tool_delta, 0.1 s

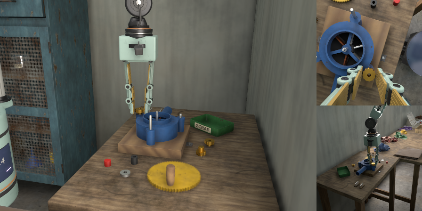R -64 297 945, -1 100 0, -100 -1 9, 36. Base. Camera 407, 0 30 95, 100 -1 0

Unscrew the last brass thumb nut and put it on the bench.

R500500500500500502464 B500500500
